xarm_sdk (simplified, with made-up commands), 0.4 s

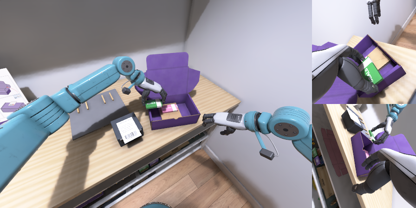R 431 -246 903, 27 -1 -96, 52 84 14, 60, tips 15 9 125, 21 84 126, 4 84 126. L 562 10 926, 0 -2 -100, -18 98 -2, 76, tips 15 1 124, 21 -90 125, 4 -90 125. Base. Head 0 46. Camera 164 0 1326, 70 0 -72, 0 -100 0
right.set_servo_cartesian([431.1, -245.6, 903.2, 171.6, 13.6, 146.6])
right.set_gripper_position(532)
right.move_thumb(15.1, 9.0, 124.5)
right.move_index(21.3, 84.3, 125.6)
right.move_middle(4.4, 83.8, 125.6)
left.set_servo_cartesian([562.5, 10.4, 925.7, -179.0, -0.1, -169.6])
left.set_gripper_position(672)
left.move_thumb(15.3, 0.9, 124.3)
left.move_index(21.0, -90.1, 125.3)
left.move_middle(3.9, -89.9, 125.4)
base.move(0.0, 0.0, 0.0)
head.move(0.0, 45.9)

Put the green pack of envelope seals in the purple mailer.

right.set_servo_cartesian([431.2, -245.4, 903.2, 171.6, 13.5, 146.6])
right.set_gripper_position(530)
right.move_thumb(15.3, 8.9, 124.5)
right.move_index(21.2, 83.9, 125.6)
right.move_middle(4.4, 84.0, 125.7)
left.set_servo_cartesian([549.7, -84.9, 919.1, -178.8, 0.0, -169.5])
left.set_gripper_position(540)
left.move_thumb(15.4, -6.1, 124.9)
left.move_index(21.0, -87.8, 125.5)
left.move_middle(3.9, -88.1, 125.3)
base.move(-0.1, 0.0, 0.0)
